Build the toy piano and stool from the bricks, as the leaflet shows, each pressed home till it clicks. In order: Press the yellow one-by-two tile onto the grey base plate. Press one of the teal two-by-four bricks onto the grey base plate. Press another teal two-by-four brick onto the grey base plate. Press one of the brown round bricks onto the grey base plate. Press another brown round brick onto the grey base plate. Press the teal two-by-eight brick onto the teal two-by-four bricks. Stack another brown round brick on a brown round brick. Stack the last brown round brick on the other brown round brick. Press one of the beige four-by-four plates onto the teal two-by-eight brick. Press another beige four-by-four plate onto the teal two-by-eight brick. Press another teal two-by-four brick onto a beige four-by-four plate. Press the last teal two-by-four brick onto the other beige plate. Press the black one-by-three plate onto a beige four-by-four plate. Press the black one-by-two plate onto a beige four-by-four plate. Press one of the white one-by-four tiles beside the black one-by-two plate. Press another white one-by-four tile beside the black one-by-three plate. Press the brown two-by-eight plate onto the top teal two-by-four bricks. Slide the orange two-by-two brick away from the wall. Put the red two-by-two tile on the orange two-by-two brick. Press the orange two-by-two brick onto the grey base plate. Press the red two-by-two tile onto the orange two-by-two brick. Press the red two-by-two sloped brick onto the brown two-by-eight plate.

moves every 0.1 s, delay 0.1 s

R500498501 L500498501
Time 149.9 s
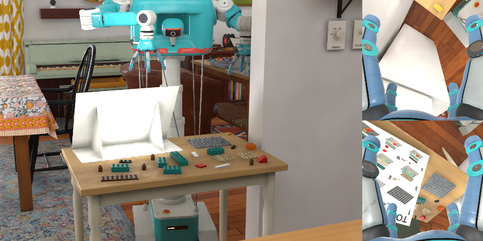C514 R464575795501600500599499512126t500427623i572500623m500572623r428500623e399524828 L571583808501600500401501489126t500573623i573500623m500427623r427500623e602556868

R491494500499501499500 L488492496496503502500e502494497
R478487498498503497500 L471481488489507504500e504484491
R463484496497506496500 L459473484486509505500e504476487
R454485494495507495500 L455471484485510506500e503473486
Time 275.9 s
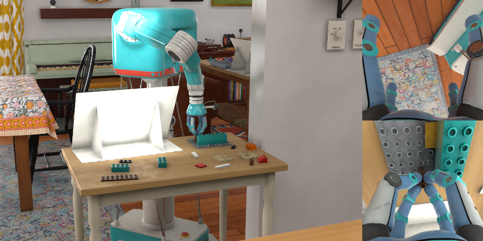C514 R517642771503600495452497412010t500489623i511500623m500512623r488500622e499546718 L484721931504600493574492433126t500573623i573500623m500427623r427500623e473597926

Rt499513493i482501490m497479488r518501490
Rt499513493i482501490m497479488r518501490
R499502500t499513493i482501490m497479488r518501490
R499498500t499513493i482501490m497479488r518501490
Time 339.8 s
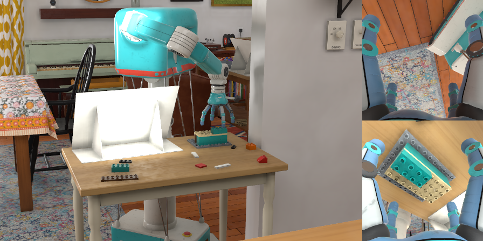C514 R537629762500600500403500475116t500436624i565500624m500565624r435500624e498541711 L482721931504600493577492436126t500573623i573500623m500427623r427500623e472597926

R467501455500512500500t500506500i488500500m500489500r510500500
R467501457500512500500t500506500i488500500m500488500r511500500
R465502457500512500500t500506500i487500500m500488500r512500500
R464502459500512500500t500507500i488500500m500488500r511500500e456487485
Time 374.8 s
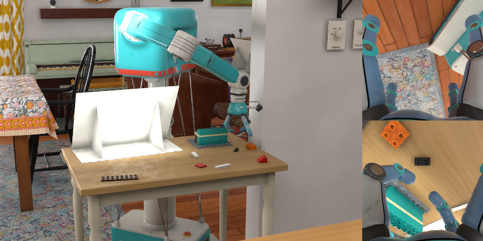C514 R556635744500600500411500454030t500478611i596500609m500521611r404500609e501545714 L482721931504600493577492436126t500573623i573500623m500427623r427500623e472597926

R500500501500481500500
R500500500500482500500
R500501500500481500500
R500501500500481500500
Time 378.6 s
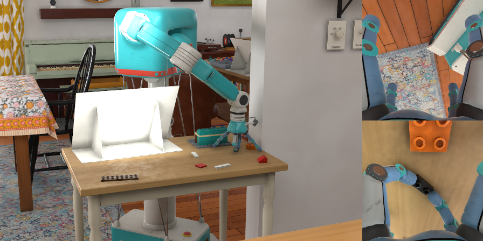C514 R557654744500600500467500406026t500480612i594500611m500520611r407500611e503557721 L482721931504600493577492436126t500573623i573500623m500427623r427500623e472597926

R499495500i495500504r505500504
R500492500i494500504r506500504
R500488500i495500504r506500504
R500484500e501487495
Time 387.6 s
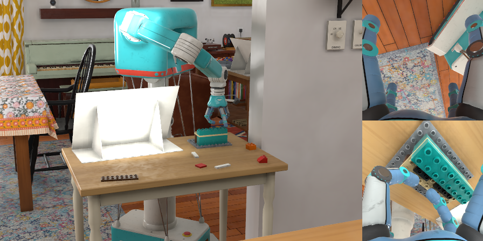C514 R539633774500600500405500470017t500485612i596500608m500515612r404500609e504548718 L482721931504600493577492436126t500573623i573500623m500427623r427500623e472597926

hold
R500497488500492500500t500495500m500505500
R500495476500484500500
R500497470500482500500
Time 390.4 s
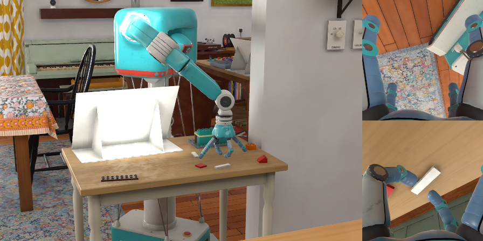C514 R538647696500600500547500412024t500482611i596500608m500519611r404500609e482547703 L482721931504600493577492436126t500573623i573500623m500427623r427500623e472597926

hold
R500498500
hold
R500500499
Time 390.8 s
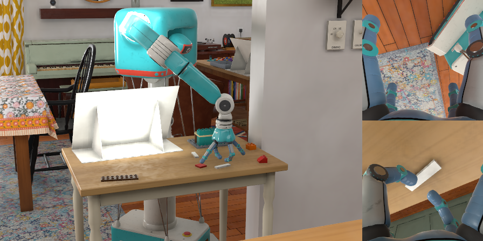C514 R538648693500600500554500416024t500482611i596500608m500519611r404500609e483549704 L482721931504600493577492436126t500573623i573500623m500427623r427500623e472597926

R500506500
R499511501
R499512501
R499510500
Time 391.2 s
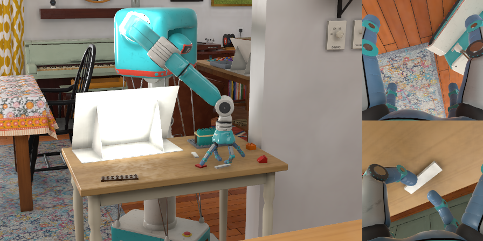C514 R538651693500600500553500415024t500482611i596500608m500519611r404500609e483551705 L482721931504600493577492436126t500573623i573500623m500427623r427500623e472597926

R500506500
R500503500
hold
hold
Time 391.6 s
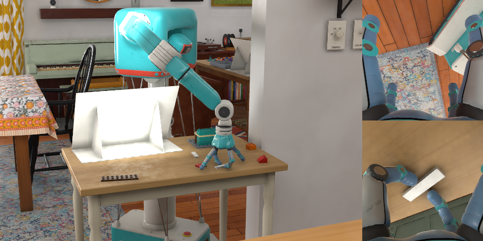C514 R538655693500600500553500415024t500482611i596500608m500519611r404500609e484554706 L482721931504600493577492436126t500573623i573500623m500427623r427500623e472597926

Rt500505500m500496500
Rm500495500
Rt500505500m500495500
Rt500505500m500495500
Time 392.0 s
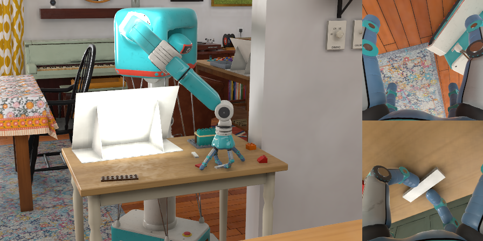C514 R537655693500600500553500415016t500486611i596500608m500515612r404500609e484554706 L482721931504600493577492436126t500573623i573500623m500427623r427500623e472597926

Rt500504500m500495500
Rt500500499m500499500
Rt500501498i499500501m500496497r501500501
Rt500503497i496500503m500494495r504500504
Rt500503498i495500504r505500504
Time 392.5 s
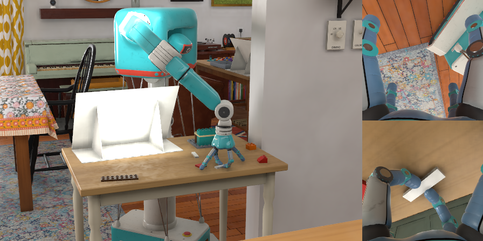C514 R538655693500600500553500415012t500488611i596500609m500513611r404500609e484554706 L482721931504600493577492436126t500573623i573500623m500427623r427500623e472597926

R500497501t500504498i495500504m500495497r505500504
R500495501i495500504r505500504
R500492500i495500504r505500504
R500489500t500503498i494500504r506500504
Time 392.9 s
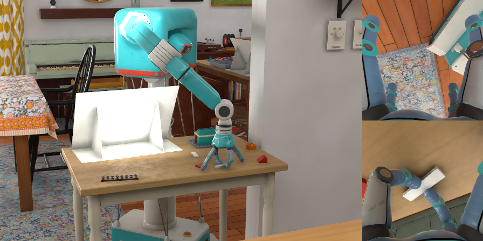C514 R537654693500600500553500415011t500488611i590500613m500512611r410500614e484553706 L482721931504600493577492436126t500573623i573500623m500427623r427500623e472597926

R500484500i494500504r504500503
R500482500i494500504e498483495
R499488500i495500503r502500501e499488497
Ri495500503r500500499
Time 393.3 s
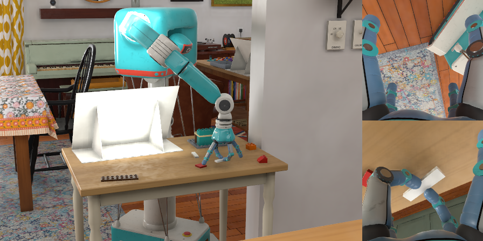C514 R538647693500600500553500415011t500488611i583500618m500512611r414500617e483548704 L482721931504600493577492436126t500573623i573500623m500427623r427500623e472597926

R500499500
Rr502500501
R500497503500501500500r506500503
R499491516498502500500
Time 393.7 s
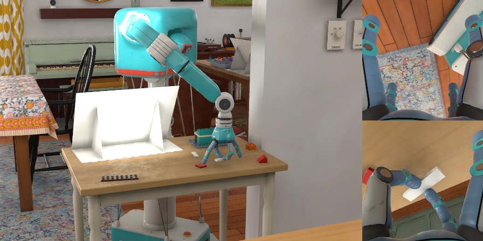C514 R538647693500600500553500415011t500488611i580500620m500512611r416500617e483547703 L482721931504600493577492436126t500573623i573500623m500427623r427500623e472597926

R499485529497503499500
R500482542496504499500
R499483549495504500500
R500484552495505500500
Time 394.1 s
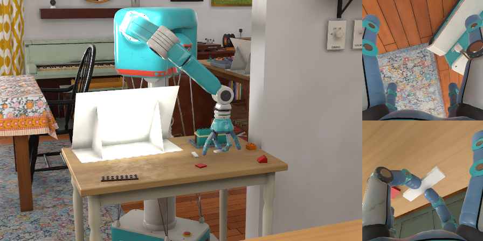C514 R538641707501600495549495413011t500488611i579500620m500512611r421500620e483541702 L482721931504600493577492436126t500573623i573500623m500427623r427500623e472597926

R500486553495505499500
R499487553494505499500
R499488553494506500500
R500489554495506500500
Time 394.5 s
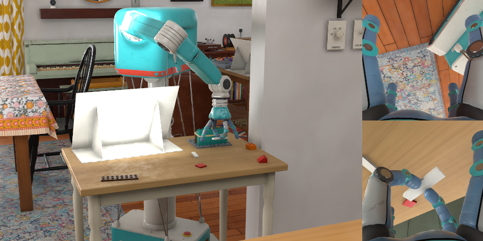C514 R537636729501599487543488411011t500488611i579500620m500512611r421500620e489536705 L482721931504600493577492436126t500573623i573500623m500427623r427500623e472597926

R500490554495505500500
R500491554495505500500
R500493554495505500500e534506531
R500495554494505500500e534509536
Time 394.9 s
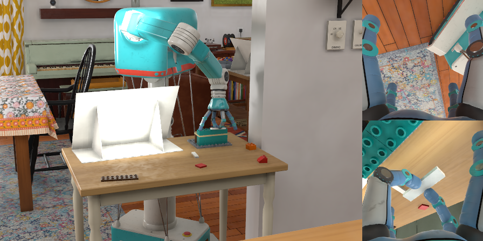C514 R538632752499598479536481409011t500488611i579500620m500512611r421500620e501538713 L482721931504600493577492436126t500573623i573500623m500427623r427500623e472597926

R499498553494505501500e531514539
R500503546496505500500e525517538
R500508536497504500500
R499512522498502500500
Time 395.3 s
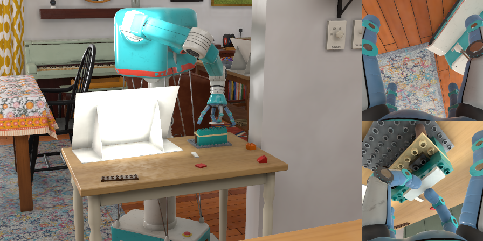C514 R538633773497596472530474408011t500488611i579500620m500512611r421500620e515543729 L482721931504600493577492436126t500573623i573500623m500427623r427500623e472597926

R499513511499501500500
R500509504
hold
R500499500
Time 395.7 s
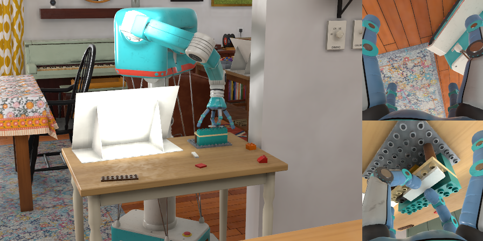C514 R538637778496595470528473408011t500488611i579500620m500512611r421500620e518549736 L482721931504600493577492436126t500573623i573500623m500427623r427500623e472597926

hold
hold
R499502500498499499500
R499505500496499499500
R499504500
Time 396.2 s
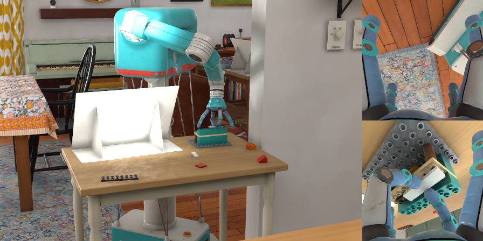C514 R538638778497595469529471409011t500488611i579500620m500512611r421500620e518549736 L482721931504600493577492436126t500573623i573500623m500427623r427500623e472597926

R499502500
R499502500
R500502500
hold
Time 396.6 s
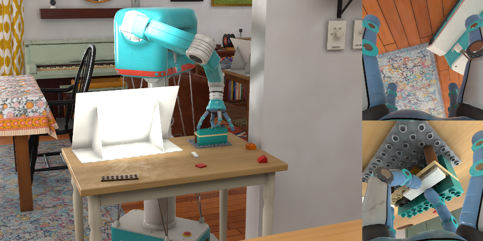C514 R537640778497594467529469409011t500488611i579500620m500512611r421500620e518550738 L482721931504600493577492436126t500573623i573500623m500427623r427500623e472597926

hold
hold
Rt500502499m500497499
Rt500500499m500499500
Rt500498500m500502500
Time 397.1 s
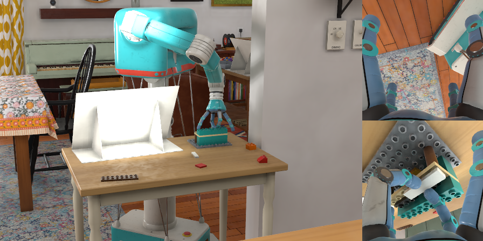C514 R538640778497594467529469409011t500488611i579500620m500512611r421500620e518550738 L482721931504600493577492436126t500573623i573500623m500427623r427500623e472597926

Rt500497500m500503500
Rt500496501m500504500
Rt500497500
Rm500503500
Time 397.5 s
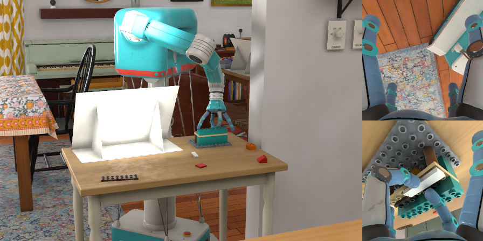C514 R538640778497594467529469409015t500485611i579500620m500514611r421500620e518550738 L482721931504600493577492436126t500573623i573500623m500427623r427500623e472597926

hold
R499498500
R499496500i502500499r498500499
R499496502499499498500i508500496r492500496
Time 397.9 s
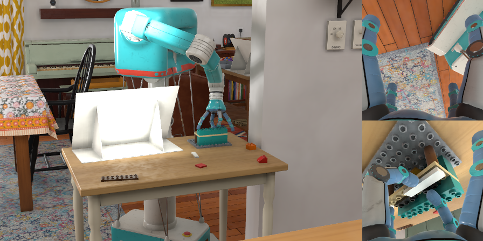C514 R537640777497594467529469409020t500484611i579500620m500517611r421500620e518550738 L482721931504600493577492436126t500573623i573500623m500427623r427500623e472597926

R499498505497498494500i511500493r490500494
R498500506496498491500i510500493r489500493
R498500507496498490500i505500496r490500493
R498500505497498492500i505500496r492500494
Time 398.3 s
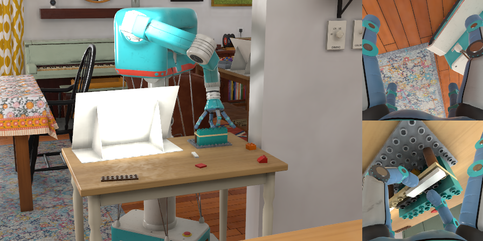C514 R537640779507593463528463411020t500484611i588500615m500517611r411500614e519550739 L482721931504600493577492436126t500573623i573500623m500427623r427500623e472597926

hold
R499499501i505500496r498500498
hold
Rr498500498
Ri503500497r497500497
R500500500i503500497
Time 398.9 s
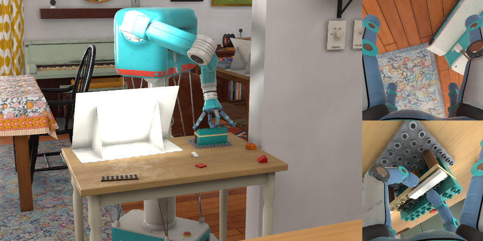C514 R537640780512591461527460413020t500484611i592500613m500517611r406500611e520551741 L482721931504600493577492436126t500573623i573500623m500427623r427500623e472597926

R500506500
R500511500i506500494r498500498
R499512500
R499511500
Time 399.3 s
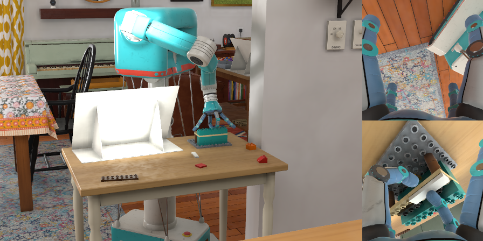C514 R537642780512591461527459413020t500484611i592500612m500517609r406500611e519553742 L482721931504600493577492436126t500573623i573500623m500427623r427500623e472597926

R499509500i503500497m500500503
R499506500i503500497m500499505
R499498500m500499507r498500498
R499490500
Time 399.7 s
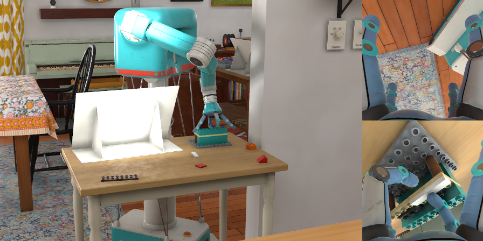C514 R537643780513591461527459413021t500484611i593500612m500518607r407500611e519554742 L482721931504600493577492436126t500573623i573500623m500427623r427500623e472597926

R500480499m500499506
R500473500m500499501r498500498
R500480501m500499498
R500492500
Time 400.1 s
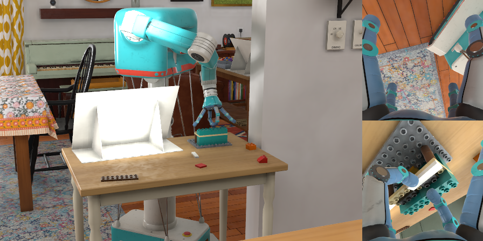C514 R537635780512591461527460413020t500484611i593500612m500517614r408500612e520549740 L482721931504600493577492436126t500573623i573500623m500427623r427500623e472597926

Rr498500498
hold
R501498498500499500500t500498501m500503500r498500498
R507495487502493501500r498500498
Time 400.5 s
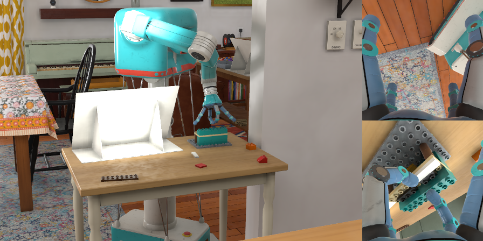C514 R537635780512591461527460413019t500484611i593500612m500516611r409500613e520548740 L482721931504600493577492436126t500573623i573500623m500427623r427500623e472597926

R513491474504487501500m500502500
R515492467504483502500t500499500r497500497
R514494467504481503500
R511496468505481503500
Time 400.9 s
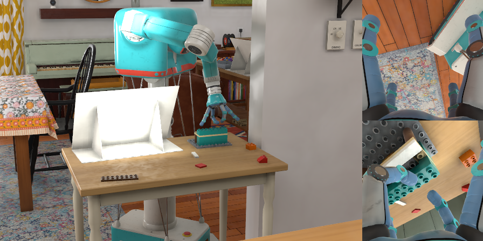C514 R542632769517593469545465418024t500482611i593500612m500519612r410500614e517541731 L482721931504600493577492436126t500573623i573500623m500427623r427500623e472597926

R508497468505482503500
R505498469504482503500
R503499471504481504500
R499499473503481504500
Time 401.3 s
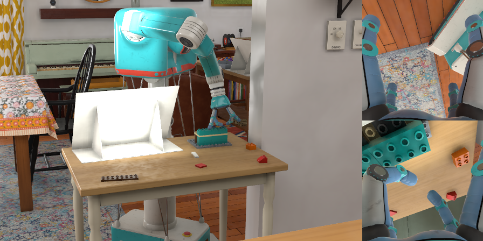C514 R545631756520596481568472432024t500481611i593500612m500519611r410500614e509533720 L482721931504600493577492436126t500573623i573500623m500427623r427500623e472597926

R496499474503481504500
R492500475503481505500
R490500476503482505500
R487500478502482505500
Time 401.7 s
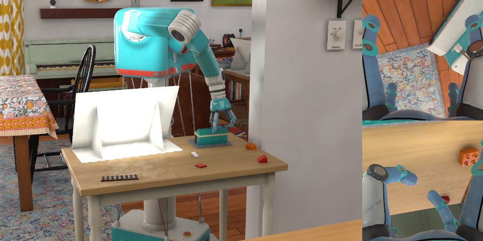C514 R543632745518598491586480453024t500481611i593500612m500519611r410500614e502528713 L482721931504600493577492436126t500573623i573500623m500427623r427500623e472597926

R484501479502481505500
R481502481502481505500
R478502482501481505500e484498489
R474503484500481506500e477505485
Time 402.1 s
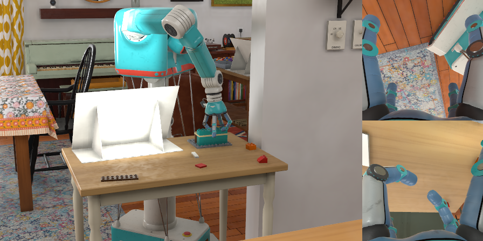C514 R536633737512599498597487477024t500481611i593500612m500519611r410500614e496523709 L482721931504600493577492436126t500573623i573500623m500427623r427500623e472597926

R470505485500481506500e477505486
R468506486500481506500e480503489
R467509488500482506500e480506489
R470517491500485505500e485513492
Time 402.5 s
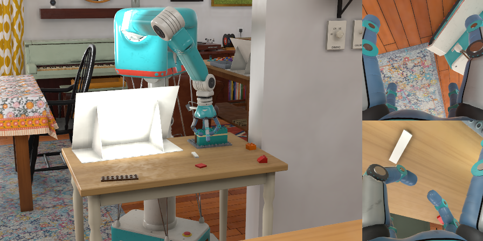C514 R523635730504600500600496506024t500481611i593500612m500519611r410500614e487524703 L482721931504600493577492436126t500573623i573500623m500427623r427500623e472597926

R475525493500488503500e495518498
R486528496499493502500e502520501
R495525499e505520503
R500514501500500500500
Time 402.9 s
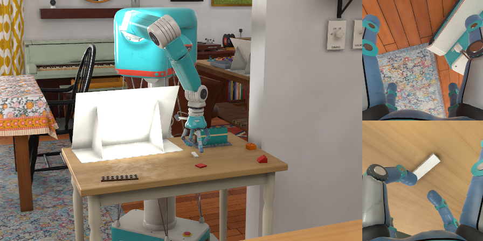C514 R514646728500600500598500520024t500481611i593500612m500519611r410500614e483531701 L482721931504600493577492436126t500573623i573500623m500427623r427500623e472597926

hold
R500499500
hold
R499500500
R499505500
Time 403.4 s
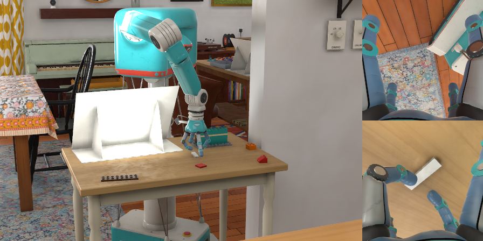C514 R514649728500600500598500520024t500481611i593500612m500519611r410500614e484534702 L482721931504600493577492436126t500573623i573500623m500427623r427500623e472597926

R498511501
R498512501
R499509500
R500506500
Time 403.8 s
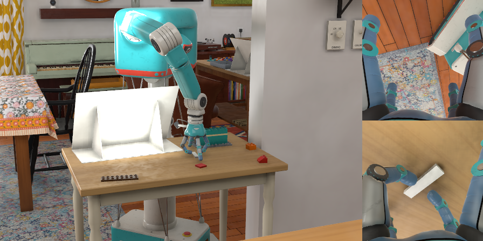C514 R513653728500600500598500520024t500481611i593500612m500519611r410500614e485538703 L482721931504600493577492436126t500573623i573500623m500427623r427500623e472597926

R500503500
hold
Rr495500496
Rr494500495
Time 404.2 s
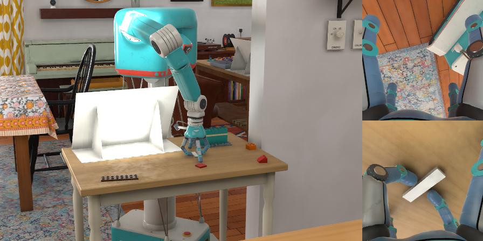C514 R513655728500600500598500520024t500481611i593500612m500519611r410500614e485539703 L482721931504600493577492436126t500573623i573500623m500427623r427500623e472597926

Rt500505500m500495500r494500494
Rr496500496
Rt500505500m500494500
Rt500505500m500494500
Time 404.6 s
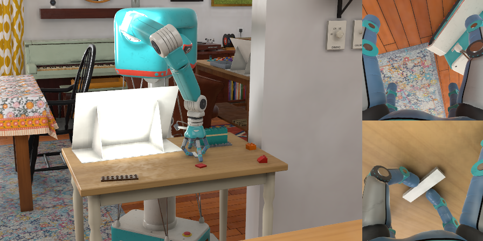C514 R513655728500600500598500520016t500485611i593500612m500515612r407500611e485539703 L482721931504600493577492436126t500573623i573500623m500427623r427500623e472597926

Rt500505500m500494500
Rt500500499m500498498
Rt500502497i502500498m500495495r498500498
Ri499500501m500494494r501500501
R500499500t500504497i497500502m500494496r503500502
R500497500t500504498i497500502m500495498r503500503
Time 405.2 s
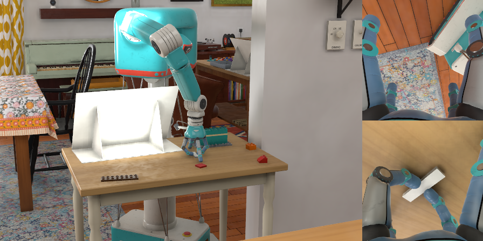C514 R513655728500600500598500520011t500487611i592500613m500512610r408500612e485539703 L482721931504600493577492436126t500573623i573500623m500427623r427500623e472597926

R500494500i497500502r503500502
R500490500i495500504r505500503
R500486500t500503498i494500504r505500503
R500483500i496500503m500494496r505500503
